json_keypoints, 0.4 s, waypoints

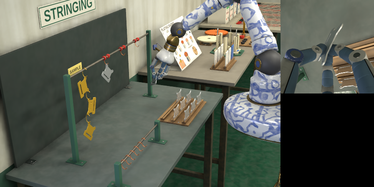R 577 12 199, 39 16 -91, -74 -53 -41, 0, tips 0 -9 147, 6 4 146, -6 4 146. Base. Camera -136 1674 855, 40 -83 -38, -91 -42 -4
{"arm": {"points": [530.1, -6.9, 308.0, 584.7, 17.6, 203.5, 569.9, 6.9, 195.2], "thumb": [0.0, -9.1, 146.7], "index": [5.8, 4.0, 145.9], "middle": [-5.8, 4.3, 145.9]}, "base": [0.0, 0.0, 0.000]}

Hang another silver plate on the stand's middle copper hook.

{"arm": {"points": [537.7, -21.3, 322.3, 600.8, 47.6, 246.3, 592.8, 36.2, 231.9], "thumb": [0.0, 4.5, 139.1], "index": [-6.2, -7.9, 135.9], "middle": [6.2, -6.7, 135.9]}, "base": [-0.2, 0.0, 0.000]}
